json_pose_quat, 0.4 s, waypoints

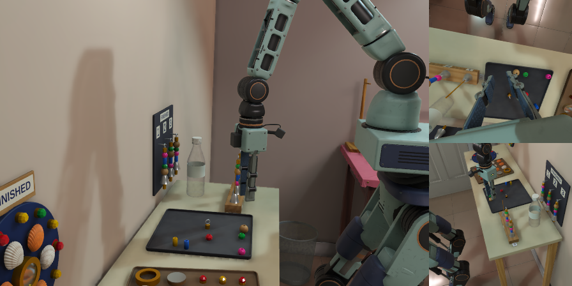R 402 68 103, 0 0 -100, -43 90 0, 34. Base. Camera 341 1151 499, 14 -96 -24, -99 -15 4
{"arm": {"position": [0.402, 0.068, 0.103], "rotation": [0.000, -0.219, 0.976, 0.002], "gripper": 0.034}, "base": [0.000, 0.000, 0.000]}

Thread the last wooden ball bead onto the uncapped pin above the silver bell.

{"arm": {"position": [0.402, 0.125, 0.064], "rotation": [0.000, -0.321, 0.947, 0.002]}}
